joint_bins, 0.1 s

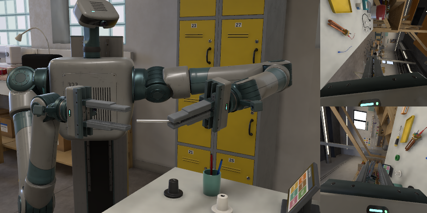R joints 32 -10 -26 136 -149 77 89, 531 145 241, 54 84 0, 0 0 -100, 34. L joints -36 98 36 126 -17 15 31, 562 262 241, 57 -81 -16, 26 -1 97, 5. Torso joints 546. Camera 1311 191 427, -98 5 -20, 5 100 1

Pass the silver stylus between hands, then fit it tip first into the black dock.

129 128 125 122 126 123 128 68 127 128 129 128 129 128 127 0 129
